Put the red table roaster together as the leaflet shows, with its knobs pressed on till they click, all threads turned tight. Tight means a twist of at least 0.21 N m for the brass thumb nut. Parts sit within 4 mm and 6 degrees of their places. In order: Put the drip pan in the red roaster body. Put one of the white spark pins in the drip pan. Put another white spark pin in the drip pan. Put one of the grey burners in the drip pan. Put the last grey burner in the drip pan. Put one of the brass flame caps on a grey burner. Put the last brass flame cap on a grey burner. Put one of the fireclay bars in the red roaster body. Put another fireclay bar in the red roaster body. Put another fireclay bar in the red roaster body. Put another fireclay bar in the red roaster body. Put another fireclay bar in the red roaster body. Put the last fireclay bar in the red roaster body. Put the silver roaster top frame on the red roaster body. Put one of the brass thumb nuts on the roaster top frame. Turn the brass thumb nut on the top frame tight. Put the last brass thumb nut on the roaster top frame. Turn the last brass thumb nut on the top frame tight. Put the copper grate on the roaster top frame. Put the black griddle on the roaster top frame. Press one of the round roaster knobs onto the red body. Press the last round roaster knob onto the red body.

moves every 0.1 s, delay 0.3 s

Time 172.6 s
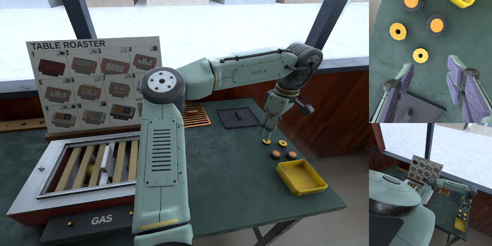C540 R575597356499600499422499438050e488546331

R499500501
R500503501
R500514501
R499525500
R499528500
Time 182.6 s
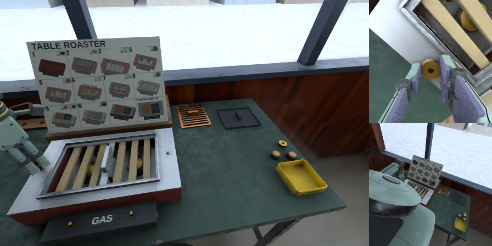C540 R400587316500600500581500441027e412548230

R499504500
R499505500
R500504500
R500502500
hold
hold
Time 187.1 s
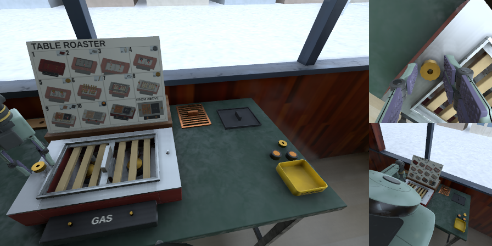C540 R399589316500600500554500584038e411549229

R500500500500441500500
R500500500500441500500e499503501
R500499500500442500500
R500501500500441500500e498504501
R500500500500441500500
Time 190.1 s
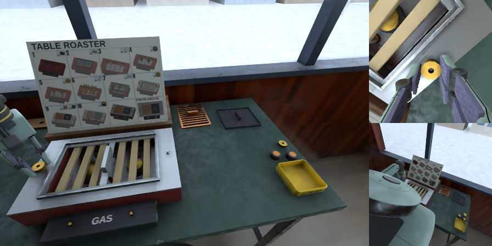C540 R400590316500600499433500425027e411550230

R499500500501559500500e501498498
R499500501500558500500e500501500
R499500501500558501500e500499500
R499500501500558500500e500500499
R499500501501560500500e500500500
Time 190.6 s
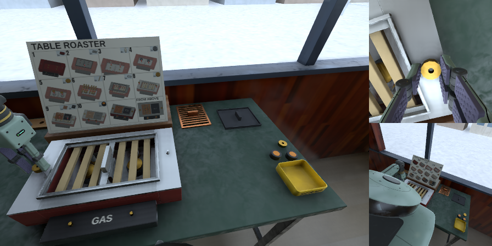C540 R400589316500600500403500525027e411551229

R499500501501560500500e501499499
R499500501501560500500e499503500
R499500502501558501500e500500500
R499500502501558501500e500500500
R499500502501559500500e500500500
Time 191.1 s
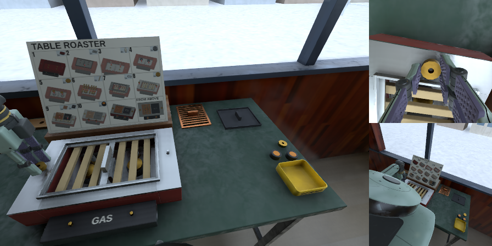C540 R400589316500600500477500597027e411550229

R499500502501559500500e500499500
R500500502501560500500e498505502
R500500502501555500500e496512502
R500500502501535500500
R500500501501512500500
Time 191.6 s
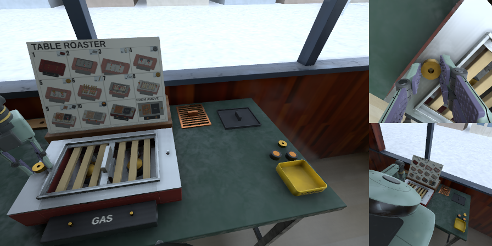C540 R399590316500600500575500567027e411551229

hold
hold
R500500501500498500510
R500500501500493500500
R500500501501473500500e503492498
R500500501501453500500
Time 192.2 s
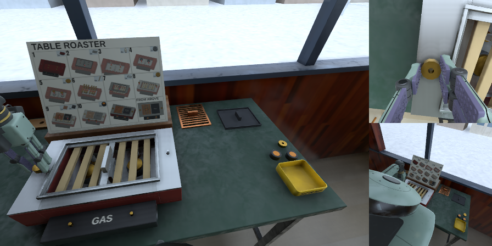C540 R399590316500600500595500530027e410554230

R500499500500443500500e506483496
R501500500500441500500e508479496
R500500499500441500500
R500500500500441500500e508483497
R500500500500442500500e503493499
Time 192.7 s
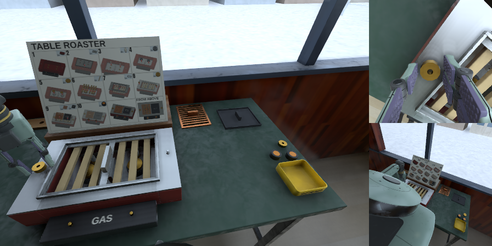C540 R399590316500600500562500578037e411549229

R500499500501442500500
R500500500501441500500e499503500
R500500500500442500500
R500501500500441499500e498503502
R500500500500442500500
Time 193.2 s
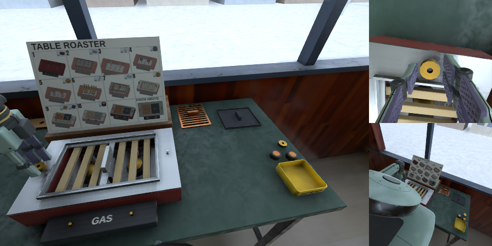C540 R399589316499600500460500592037e414543228

R500500500500442500500e498503501
R500499500500442500500
R500500500500442500500e499502502
R500500500500441500500
R500501500501442500500e499502500
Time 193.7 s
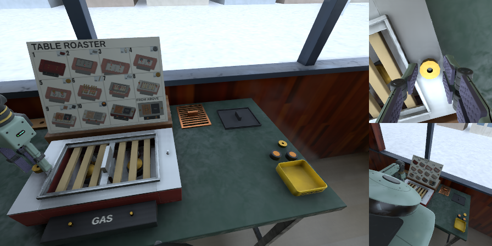C540 R399590316499600500400499507037e414543228

R500500500500442500500
R500500500500441499500e499503501
R500500500500441500500
R500500500500441500500e500501499
R500499500500442500500e499501499
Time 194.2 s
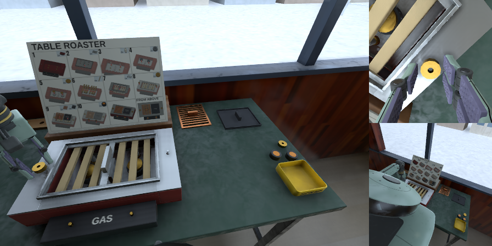C540 R400590316500600499447499415037e414543229

R500500500500442500500e499502499
R500501500500446500483e500501499
R500500500500467500500
R500500500500494500500
R500500500500524500500
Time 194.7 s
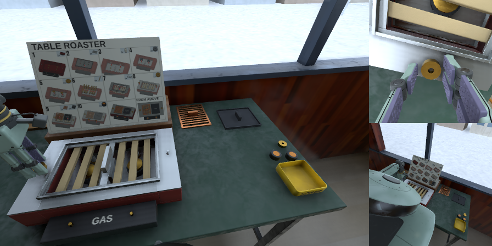C540 R400590316500600500549499413037e414543229

R500500500500547500500
R499500500500558500500e492520503
R499500500500558500500
R499500500500559500504e498505501
R499500501500559500500e501497500
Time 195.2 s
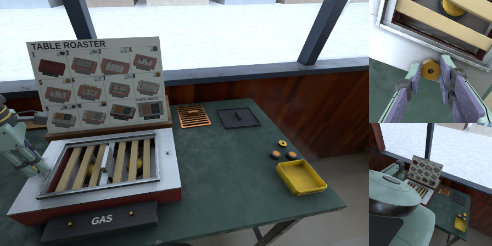C540 R400589316500600500543499410027e412547229

R499500501500560500500e501497499
R499500501501558500500e501498499
R499500501501559501500
R499500501501558501500e500501499
R499500501500558500500e501498499
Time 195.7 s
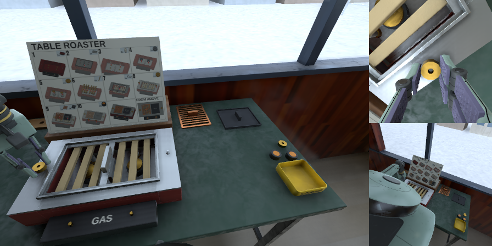C540 R400590316501600499441500419027e411551230

R499500501500559500500e502495498
R499500501501559500500e501498499
R499500502501559500500e498505500
R499500502501560500500e500500500
R500500502501559500500e500500500
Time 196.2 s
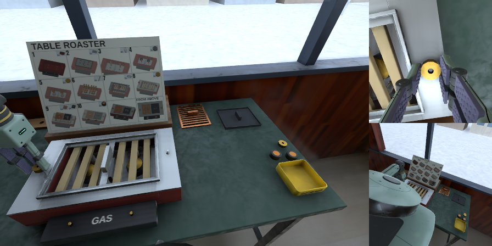C540 R400589316500600499401500514027e411550230

R500500502501559500500e501498499
R500500502500558500500e500499500
R500500501501560500500e499503500
R500500501501560500500e500501499
R500500501500558500500e499503501
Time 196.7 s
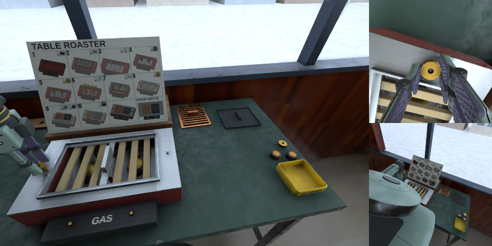C540 R399590316500600500465500594027e411551229

R500500501500558500500e500500500
R500500501500558500500e500500500
R500500501501555500511e499504500
R500500501501533500500
R500500500500506500500
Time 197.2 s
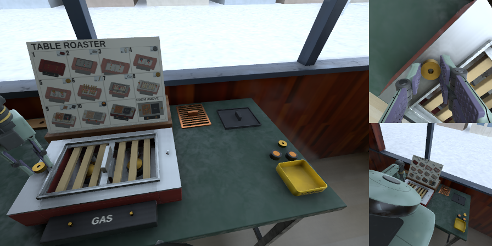C540 R399590316500600500567500575027e410552230

R500501499500476500500e503491498
R500501500500453500500
R501500500500442500500e506483497
R500500500500442500500e508480497
R500499499500441500500
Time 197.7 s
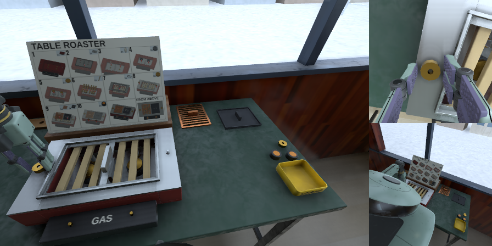C540 R399590316500600501589500546038e411551229

R500499499500442500500
R500500500500440500500e502496500
R500500500500441500500e498504501
R500500500500442500500
R500500501501441500500e499501500
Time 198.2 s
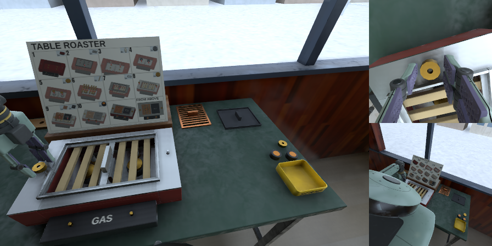C540 R400590316499600500503500600038e414543228

R500500500501441500500
R500501500500441499500e499503501
R500500500500443499500e499502502
R500500500500441500500
R500499500500440500500e500499501
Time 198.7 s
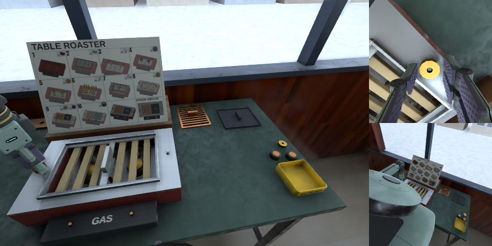C540 R399590316499600500412499548038e414543228

R500500500500442500500
R500501500500442500500e499502501
R500500500500441500500e499502500
R500500500500442500500e498504501
R500500500500441500500
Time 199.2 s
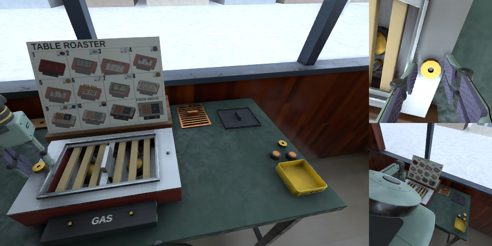C540 R400590316500600500416500446038e414543228

R500500500500442500500e500501500
R500500500500441500500
R500500500501441500500e499503499
R500499500501446500500
R500500500500465499500
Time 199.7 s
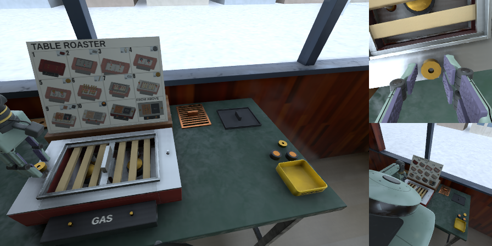C540 R399590316500600499509499400038e414543229

R500500500500487500500
hold
hold
R500500500500503500483
R500500500500508500500
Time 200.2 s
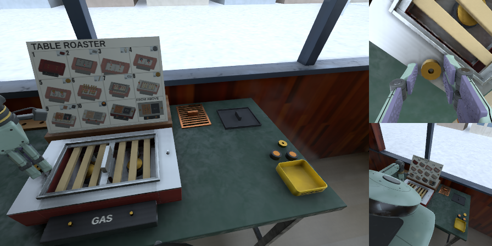C540 R400590316500600500574500433038e414542228

R500500500500527500500
R500500500500547500500e493516503
R500501500500557500500
R500501500500558500500e493516504
R500501500499559500493e495512504
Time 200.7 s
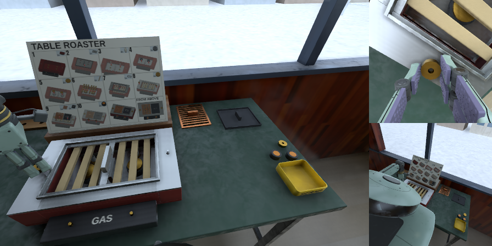C540 R399590316500600500561500421028e413544228

R500501500500558500504e499502502
R499501500500558500500e499503501
R499501500500559500500e501496500
R499501500500559501500e501497500
R499501500500559501500e500501499
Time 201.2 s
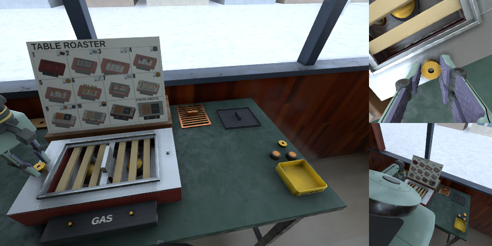C540 R400590316500600500460500408027e411551230

R499501501500559500500e500500500
R499501501500558500500e499503500
R499501501500559501500e501498499
R499501501501558501500e500501499
R499501501501559500500e500501499
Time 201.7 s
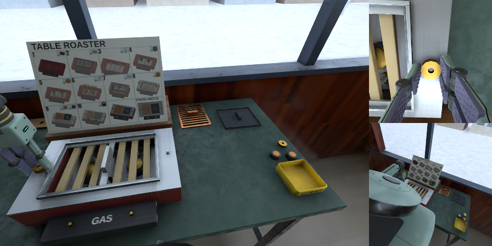C540 R400590316500600499400500492027e411551230

R499501501501559500500e500500500
R499501501501558500500e500500500
R499501502501559500500e501497499
R499501502501558500500e499503500
R499501502501559501500e499503500
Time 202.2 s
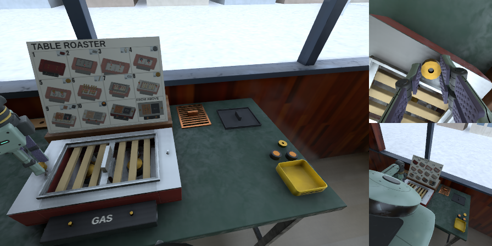C540 R400590316500600500447500584027e411551229

R500501502501558500500e500500500
R500501502501558500500e498506501
R500501502501559500500e496512503
R500501501501555500510
R500501501501533500500
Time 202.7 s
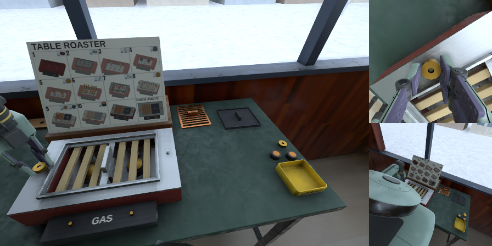C540 R399590316500600500549500587027e411551229

R500501501501506500500
R500500500500475500500e502493498
R500500500500452500500e505484496
R500500500500442500500
R500500500500440500500e506484496
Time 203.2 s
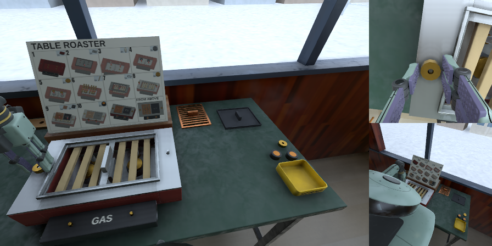C540 R399590316500600500594500534037e409556230

R500500501500441500500e507482496
R500500500500441500500e508480497
R500500500501440500500e508481497
R500500500501440500500e503493498
R500499500500440499500
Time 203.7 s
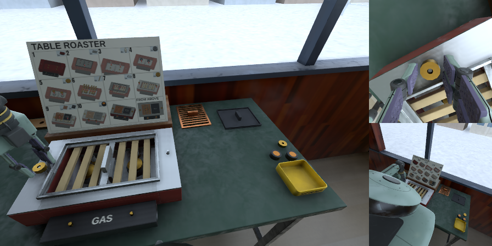C540 R399590316499600500522500598037e412548229

R500500500500441499500e499503501
R500500500500440500500
R500501500500441500500e499503500
R500500500500440500500
R500500500500441500500e498503501
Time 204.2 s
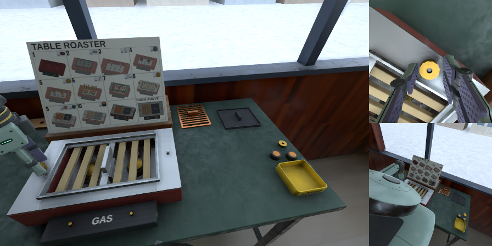C540 R399590316500600500423500564037e414543228

R500500500500441500500
R500500500500440500500e500500500
R500500500500441500500e501499500
R500500500500441500500e499502500
R500500500500440500500
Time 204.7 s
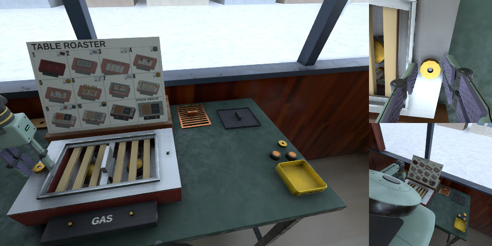C540 R399590316500600500408500460037e414544228

R500500500500440500500e499502500
R500500500500439500500
R500500500500441500500e499504500
R500500500500441500500
R500501500501440500500e501499499
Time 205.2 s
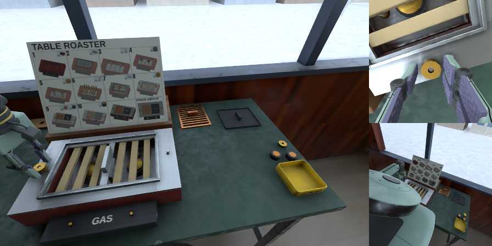C540 R399590316500600499494499400037e414543229

R500500500500439500500e500500499
R500500500500445500478
R500500501500468500500
R500500500500495500500
R500500500500524500500
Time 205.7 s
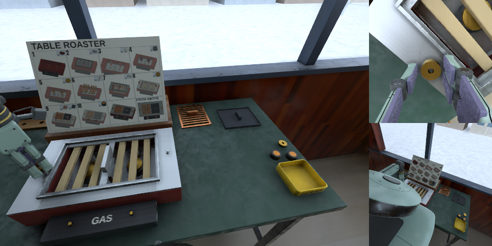C540 R399590316500600500587500450037e414543228

R500500500500545500500
R500500501500554500500e493517502
R500500500500557500500
R500500500500557500500e494515503
R500500500500556500500e498505501
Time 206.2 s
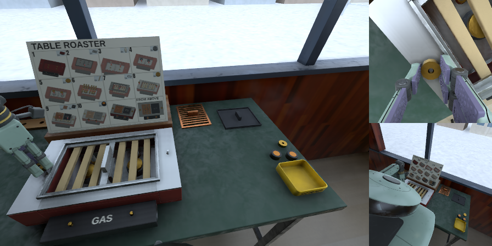C540 R399590316500600500584500446028e413545229

R500500500500555500500e500499500
R500500500500555500500e499503500
R500500500500556500500e500500500
R499500500500556500500e500500500
R499500500500557500500e499503500
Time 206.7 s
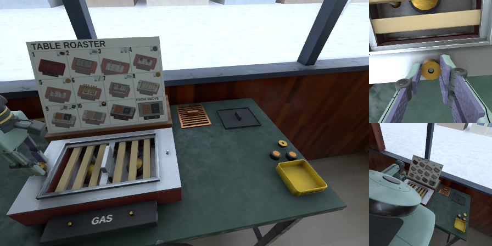C540 R400590316500600499497499400027e411550230

R499500500500555500500e501498500
R499500500500556500500e500501500
R499500500500557500500e500500500
R499500501500555500500e500499500
R499500501500555500500e500500500
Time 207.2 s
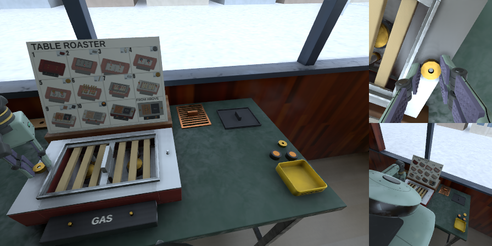C540 R400590316500600499413500451027e411551230

R499500501500555500500e501497499
R499500501500556500500e500500500
R499500501500555500500e500500500
R499500501500557500500e500500500
R499500501500557500500e498505502
